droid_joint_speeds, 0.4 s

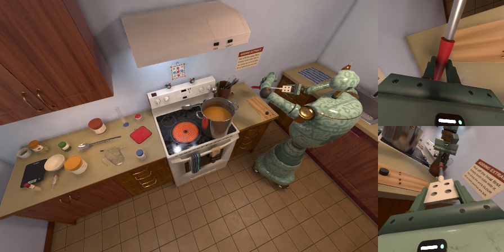R joints 93 58 -116 120 76 28 112, 472 -82 189, 47 88 -1, 54 -29 79, 63. L joints 109 34 -103 91 -121 80 -78, 599 156 191, 43 -8 -90, -80 42 -42, 25. Torso joints 373. Base. Camera -396 1307 1234, 59 -19 -79, -34 -94 -3

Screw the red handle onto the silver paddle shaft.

[-0.01, 0.00, 0.01, 0.01, 0.03, 0.00, -0.01, 0.52, 0.00, -0.01, 0.00, 0.00, -0.01, 0.01, 0.01, 0.64, 0.000, 0.000, 0.000, 0.000]
